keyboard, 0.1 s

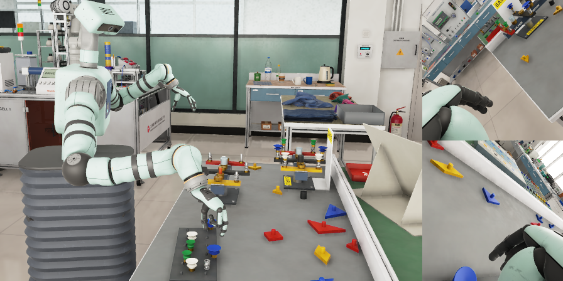R 11 496 1083, 0 100 1, 73 1 -68, 28, tips 13 12 105, 13 67 105, 5 37 62. L -130 343 2096, 0 100 0, -100 0 4, 81, tips 13 10 103, 18 -89 104, 3 -90 105. Base. Camera 1382, 0 23 97, 100 -1 0

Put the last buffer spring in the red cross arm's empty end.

R> a4 f5 s17 e1
